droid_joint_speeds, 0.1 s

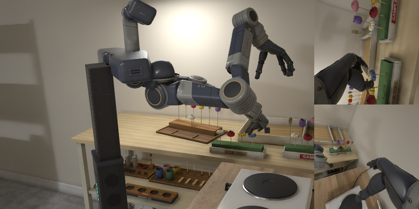R joints 55 96 -41 93 73 -110 34, 486 -295 494, 1 1 -100, 100 -8 1, 96, tips 15 -12 123, 21 106 124, 4 106 125, -13 107 122, -28 104 102. L joints -16 75 -97 34 34 -89 60, 631 46 140, -6 63 -78, -98 -19 -7, 29, tips 15 -16 124, 15 -78 126, 6 -43 74, -10 -41 64, -21 -39 58. Torso joints 702. Base. Camera -286 -1393 743, 27 93 -25, 95 -30 -7

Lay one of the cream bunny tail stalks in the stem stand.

[-0.01, 0.01, 0.00, 0.00, 0.00, 0.00, 0.01, 0.00, 0.000, 0.000, 0.000, 0.000, 0.000, 0.000, 0.000, 0.000, 0.000, 0.000, 0.000, 0.000, 0.000, 0.000, 0.000, 0.85, 0.11, -0.23, 1.20, -0.03, -0.26, 0.14, 0.75, 0.001, 0.030, 0.000, 0.000, -0.024, 0.001, 0.000, 0.000, 0.000, 0.000, 0.000, 0.000, 0.000, 0.000, 0.000, -0.001, 0.000, 0.000, 0.00]
